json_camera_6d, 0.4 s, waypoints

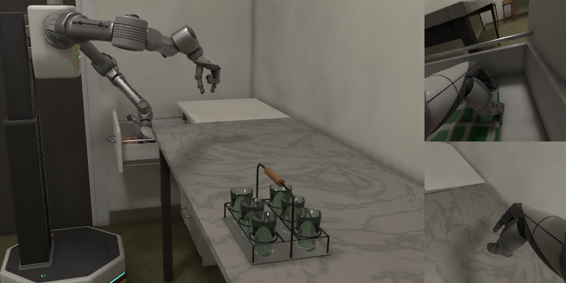R -19 -208 1883, 0 96 26, 85 -14 51, 17, tips 15 27 134, 16 74 136, 7 47 80, -11 43 71. L -365 67 2415, -28 96 9, -54 -23 81, 24, tips 14 -23 134, 16 -78 135, 7 -47 80, -11 -43 71. Base. Camera 1319, 0 -96 -26
{"right": {"position": [-0.019, -0.208, 1.883], "rotation": [-0.533, -0.221, 0.817, 0.846, -0.143, 0.514], "gripper": 0.017, "thumb": [0.015, 0.027, 0.134], "index": [0.016, 0.074, 0.136], "middle": [0.007, 0.047, 0.080], "ring": [-0.011, 0.043, 0.071]}, "left": {"position": [-0.365, 0.067, 2.415], "rotation": [-0.796, -0.178, -0.578, -0.538, -0.228, 0.812], "gripper": 0.024, "thumb": [0.014, -0.023, 0.134], "index": [0.016, -0.078, 0.135], "middle": [0.007, -0.047, 0.080], "ring": [-0.011, -0.043, 0.071]}, "base": [0.000, 0.000, 0.000]}

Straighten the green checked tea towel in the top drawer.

{"right": {"position": [-0.019, -0.209, 1.883], "rotation": [-0.533, -0.221, 0.816, 0.846, -0.143, 0.514], "gripper": 0.018, "thumb": [0.015, 0.027, 0.134], "index": [0.017, 0.074, 0.136], "middle": [0.007, 0.047, 0.080], "ring": [-0.011, 0.043, 0.071]}, "left": {"position": [-0.366, 0.071, 2.412], "rotation": [-0.771, -0.178, -0.612, -0.571, -0.233, 0.787], "gripper": 0.002, "thumb": [0.016, -0.040, 0.131], "index": [0.018, -0.062, 0.132], "middle": [0.007, -0.047, 0.076], "ring": [-0.011, -0.043, 0.068]}, "base": [0.000, 0.000, 0.000]}
